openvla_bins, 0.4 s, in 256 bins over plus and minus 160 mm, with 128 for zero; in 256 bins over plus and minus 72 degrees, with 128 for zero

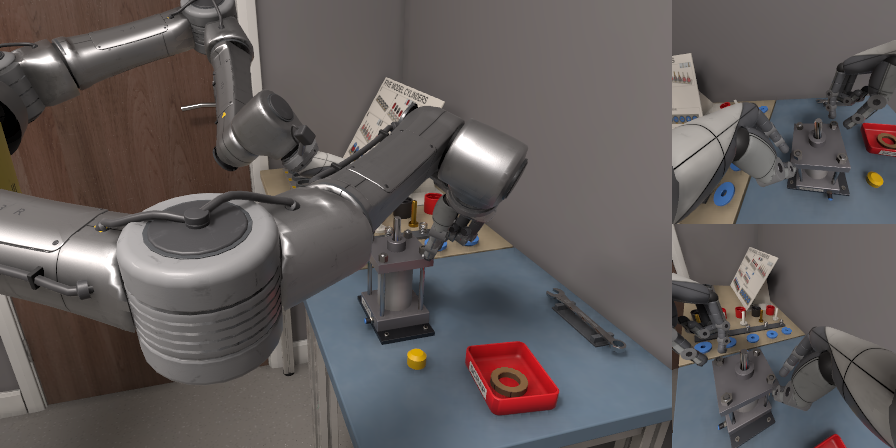R 151 35 757, -29 74 60, 55 -39 74, 7, tips 16 34 134, 17 67 135, 7 47 80, -11 44 71. L 43 7 827, 28 96 8, -78 28 -56, 8, tips 16 -33 134, 17 -67 135, 7 -47 80, -11 -43 71. Base. Camera 500, -2 -91 -42

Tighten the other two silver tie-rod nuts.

128 130 125 128 148 142 19 128 125 128 128 130 128 128 128 129 128 128 129 128 128 128 128 128 128 19 128 128 128 128 128 128 128 128 128 128 128 128 128 128 128
